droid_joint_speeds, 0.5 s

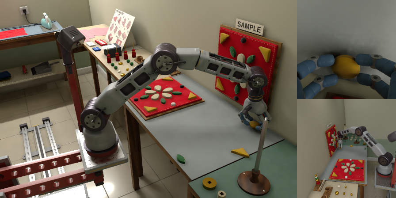R joints 26 45 64 5 64 -139, 980 -305 17, 15 1 -99, -36 93 -4, 32, tips 18 -26 130, 18 22 130, -18 25 130, -18 -23 130. Torso joints 199. Base. Camera 206 -1093 756, 28 82 -50, 93 -35 -5

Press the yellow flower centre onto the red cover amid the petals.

[0.02, -0.02, 0.05, 0.00, -0.02, -0.02, 0.89, 0.000, -0.002, 0.001, 0.000, 0.003, 0.000, 0.000, 0.004, 0.002, 0.000, -0.001, 0.001, 0.000, 0.000, 0.000, 0.000]
